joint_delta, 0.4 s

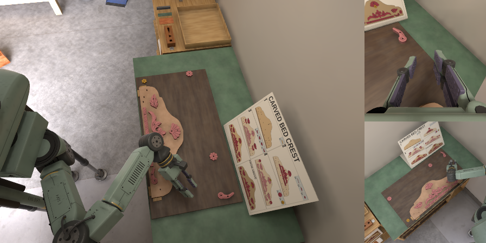R joints 60 110 -87 128 -122 98 92, 741 -89 104, 60 -53 -60, -50 -84 23, 36. Torso joints 577. Base. Camera 687 -245 1004, 2 44 -90, 100 2 3

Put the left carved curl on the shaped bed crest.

R536479508464490383372503 B500500500
